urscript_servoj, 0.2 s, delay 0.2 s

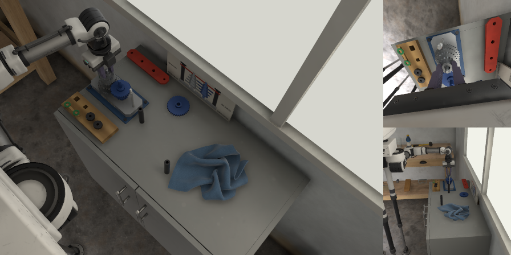R joints -89 88 88 103 -89 -92 76, 638 309 122, 1 0 -100, 100 1 1, 23. Torso joints 660. Base. Camera 292 -294 1081, 37 25 -90, 67 -73 7
servoj([-1.5604, 1.5382, 1.5322, 1.7998, -1.5469, -1.6105, 1.3195])
rq_move(201)
set_torso([0.660])
set_base([0.000, 0.000, 0.0000])

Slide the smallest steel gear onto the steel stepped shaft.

servoj([-1.5605, 1.5360, 1.5395, 1.8055, -1.5345, -1.6047, 1.3139])
rq_move(176)
